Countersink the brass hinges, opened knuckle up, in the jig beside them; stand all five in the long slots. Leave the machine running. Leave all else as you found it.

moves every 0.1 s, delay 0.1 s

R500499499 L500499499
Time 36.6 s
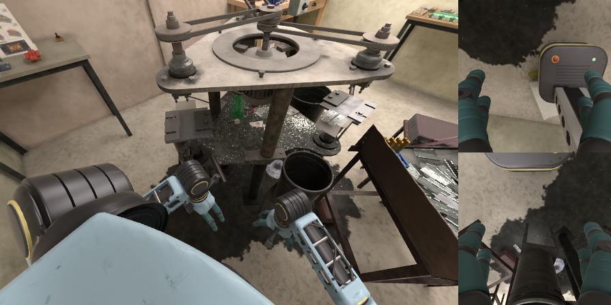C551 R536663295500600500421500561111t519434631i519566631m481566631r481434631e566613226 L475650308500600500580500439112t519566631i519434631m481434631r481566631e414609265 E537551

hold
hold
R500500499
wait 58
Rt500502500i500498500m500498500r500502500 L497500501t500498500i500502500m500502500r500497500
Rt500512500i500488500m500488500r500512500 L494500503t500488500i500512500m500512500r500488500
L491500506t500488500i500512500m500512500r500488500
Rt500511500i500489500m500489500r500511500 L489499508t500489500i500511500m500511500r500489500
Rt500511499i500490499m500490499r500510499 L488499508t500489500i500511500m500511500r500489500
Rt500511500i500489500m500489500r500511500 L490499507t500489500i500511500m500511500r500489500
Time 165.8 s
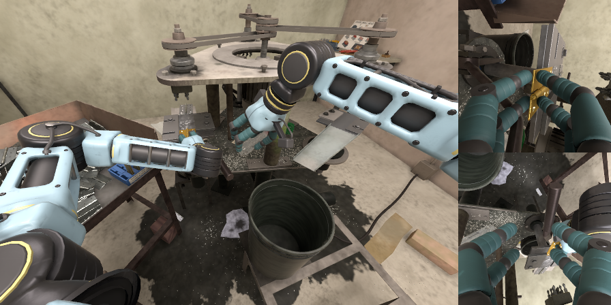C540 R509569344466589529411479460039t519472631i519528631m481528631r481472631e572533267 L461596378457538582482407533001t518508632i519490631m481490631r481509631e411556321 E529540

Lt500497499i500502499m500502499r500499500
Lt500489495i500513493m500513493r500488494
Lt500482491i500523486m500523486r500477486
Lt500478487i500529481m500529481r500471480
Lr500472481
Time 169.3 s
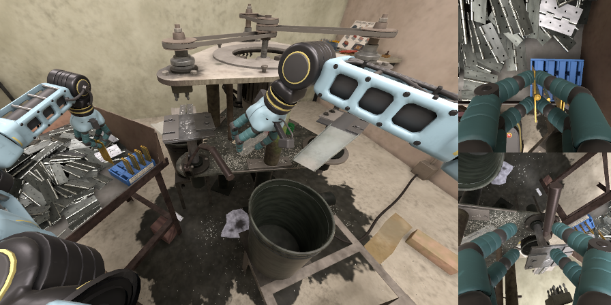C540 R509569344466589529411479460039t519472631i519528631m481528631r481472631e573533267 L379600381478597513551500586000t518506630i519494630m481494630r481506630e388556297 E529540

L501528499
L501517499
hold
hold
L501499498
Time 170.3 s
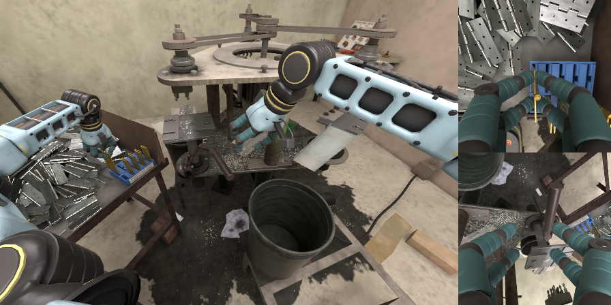C540 R509569344466589529411479460039t519472631i519528631m481528631r481472631e573533267 L379610381477597513551500586000t518506630i519494630m481494630r481506630e388556297 E529540

L500500500
L500502501
L500503501
L500504500
L500505500
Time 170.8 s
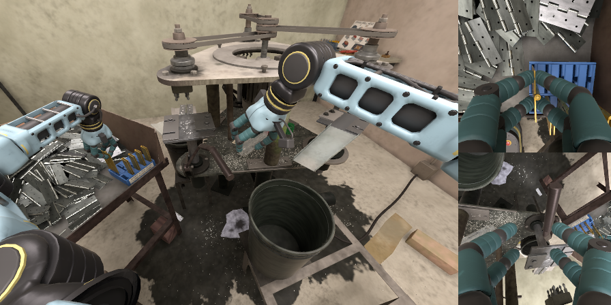C540 R509569344466589529411479460039t519472631i519528631m481528631r481472631e573533267 L379610382477597513551500586000t518506630i519494630m481494630r481506630e388556297 E529540

L500506499
L500506499m500525485r500471480
L501506498
L501505498
L501505499
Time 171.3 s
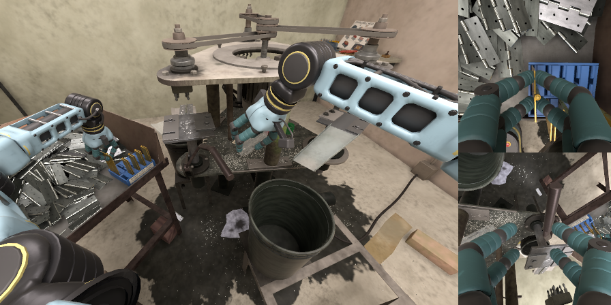C540 R509569344466589529411479460039t519472631i519528631m481528631r481472631e573533267 L378613382477597513551500586000t518506630i519494630m481494630r481506630e388556298 E529540

L500505499
L500505499
L500505499
L501506498
L501506498
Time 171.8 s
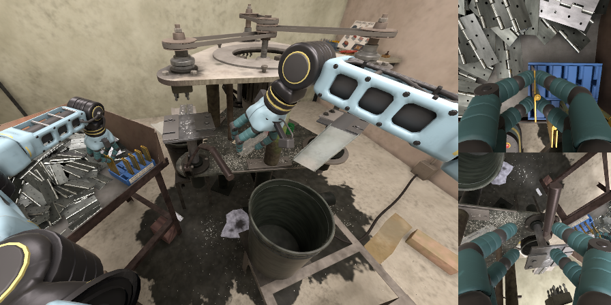C540 R509569344466589529411479460039t519472631i519528631m481528631r481472631e573533267 L378616382477597513551500586000t518506630i519494630m481494630r481506630e388557298 E529540

L501506498
L500505499
L500505499
L501503499
L500498499
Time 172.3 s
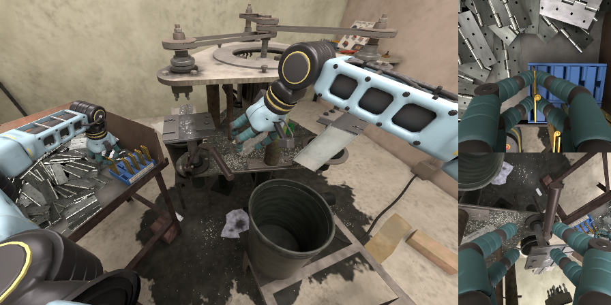C540 R509569344466589529411479460039t519472631i519528631m481528631r481472631e573533267 L378618382477596513551500586000t518506630i519494630m481494630r481506630e388557298 E529540

L500498499
hold
hold
hold
hold
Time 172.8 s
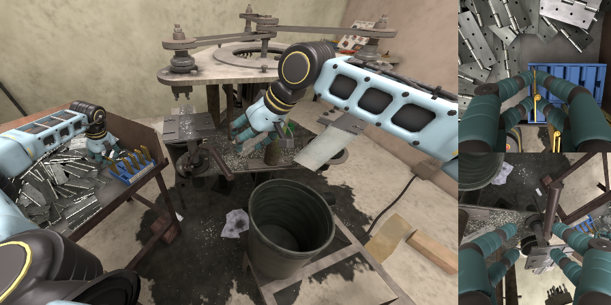C540 R509569344466589529411479460039t519472631i519528631m481528631r481472631e573533267 L378618382477597513551500586000t518506630i519494630m481494630r481506630e389557298 E529540

hold
L501499499t500486493i500519490m500518491r500478487
Lt500496498i500506498m500505498r500493497
Lt500501500i500499500m500499500r500501500
Lt500503500i500497500m500497500r500503500
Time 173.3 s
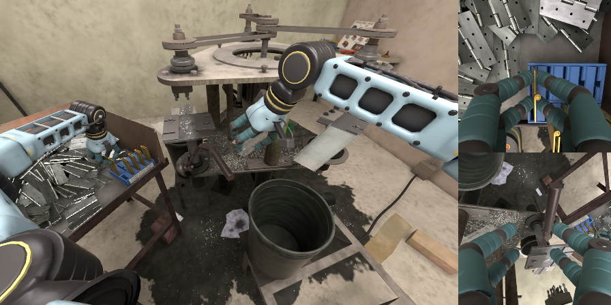C540 R509569344466589529411479460039t519472631i519528631m481528631r481472631e573533267 L378618382477596513551500586000t518507631i519493630m481493630r481507631e389557298 E529540

Lt500503500i500496500m500497500r500504500
hold
Li500499500r500501500
Lt500502500r500501500
hold
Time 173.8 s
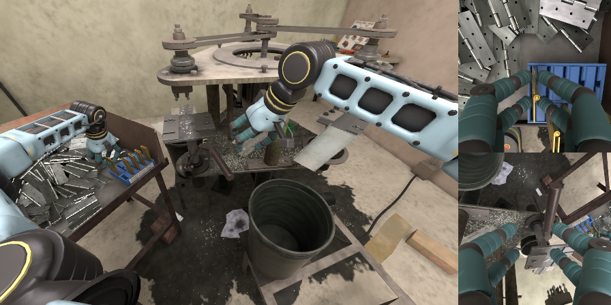C540 R509569344466589529411479460039t519472631i519528631m481528631r481472631e573533267 L378618382477597513551500586005t518510631i519490630m481490630r481511631e389557298 E529540

hold
hold
hold
L500496499
L500492499
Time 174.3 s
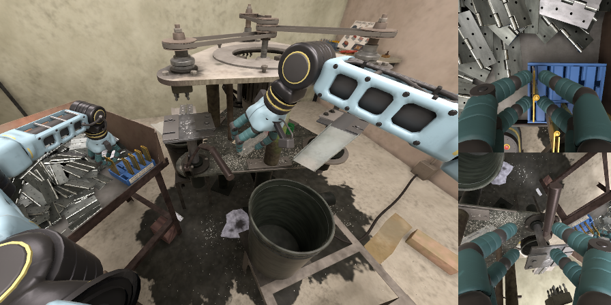C540 R509569344466589529411479460039t519472631i519528631m481528631r481472631e573533267 L378618382477597513551500586006t518512631i519490630m481490630r481511631e389557298 E529540

L501486499t500503500i500497500m500496500r500503500
L502478498i500496500r500504500
L505473498502500502500t500503500i500496501m500496501
L511471498504500506500i500497501
L520473498507500511500
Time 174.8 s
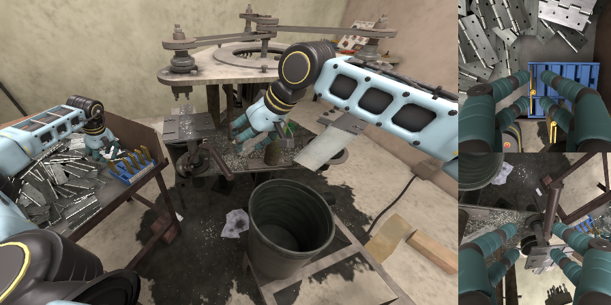C540 R509569344466589529411479460039t519472631i519528631m481528631r481472631e573533267 L379613382477596514552500586012t518515631i519487630m481486631r481514631e388556297 E529540

L529481498507500512500m500499500
L535490498506500510500i500499500
L533500498504500506500
L528505498
L517505498
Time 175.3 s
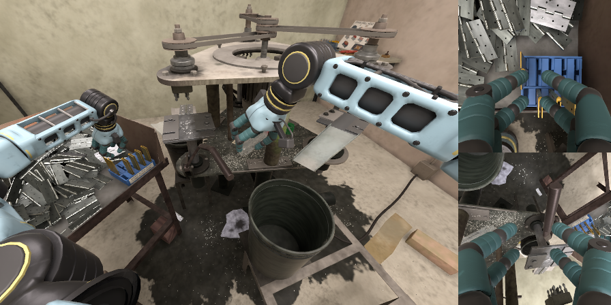C540 R509569344466589529411479460039t519472631i519528631m481528631r481472631e573533267 L390607382465591522552499586015t518515631i519485631m481485631r481515631e387556296 E529540

hold
L504500498
hold
hold
hold
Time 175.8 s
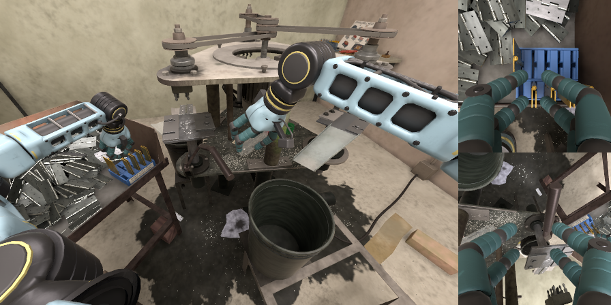C540 R509569344466589529411479460039t519472631i519528631m481528631r481472631e573533267 L393608382465591522552499586015t518515631i519485631m481485631r481515631e388556297 E529540

L500499499
hold
L500498498
L500497497
hold
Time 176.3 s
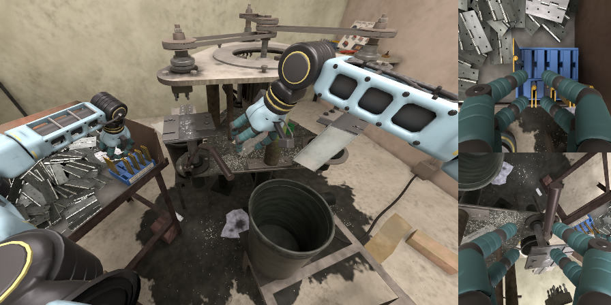C540 R509569344466589529411479460039t519472631i519528631m481528631r481472631e573533267 L393608382465591522552499586015t518515631i519485631m481485631r481515631e388556297 E529540

hold
hold
hold
hold
hold
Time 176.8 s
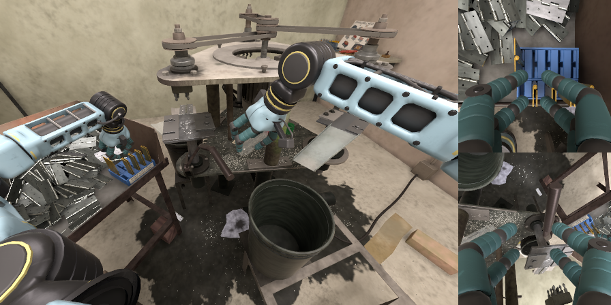C540 R509569344466589529411479460039t519472631i519528631m481528631r481472631e573533267 L393607381465591522552499586015t518515631i519485631m481485631r481515631e387556296 E529540

hold
hold
hold
hold
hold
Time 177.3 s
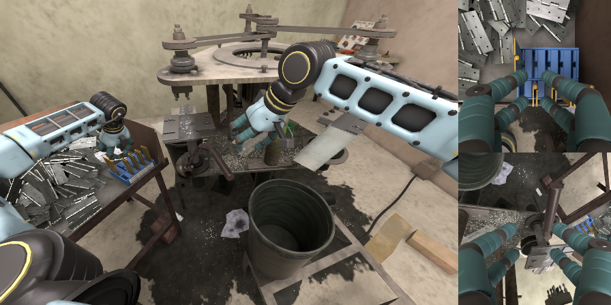C540 R509569344466589529411479460039t519472631i519528631m481528631r481472631e573533267 L393607381465591522552499586015t518515631i519485631m481485631r481515631e387556296 E529540

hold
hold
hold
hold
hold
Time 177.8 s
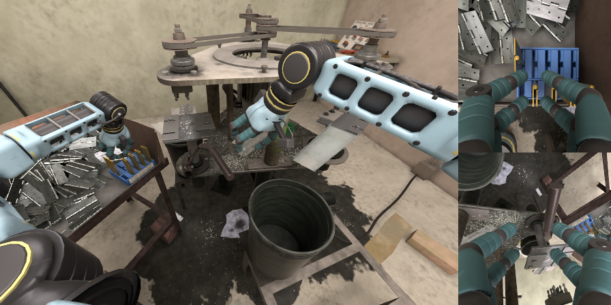C540 R509569344466589529411479460039t519472631i519528631m481528631r481472631e573533267 L393607381465591522552499586015t518515631i519485631m481485631r481515631e387556296 E529540

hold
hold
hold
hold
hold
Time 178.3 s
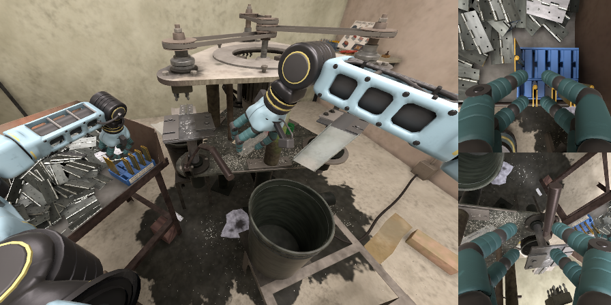C540 R509569344466589529411479460039t519472631i519528631m481528631r481472631e573533267 L393607381465591522552499586015t518515631i519485631m481485631r481515631e387556296 E529540

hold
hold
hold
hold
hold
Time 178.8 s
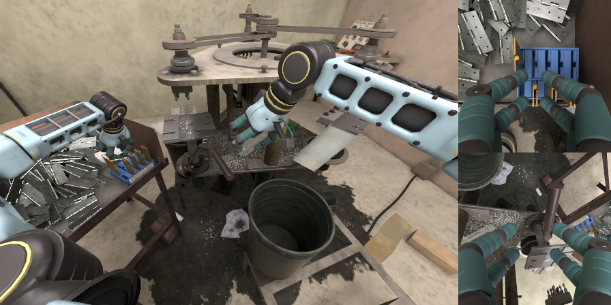C540 R509569344466589529411479460039t519472631i519528631m481528631r481472631e573533267 L393607381465591522552499586015t518515631i519485631m481485631r481515631e387556296 E529540

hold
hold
L503501498498500497500t500499500i500501500m500501500r500499500
L506502496495500493500t500497499i500505499m500505499r500496499
L509504494492500487500t500499500i500501500m500501500r500500501
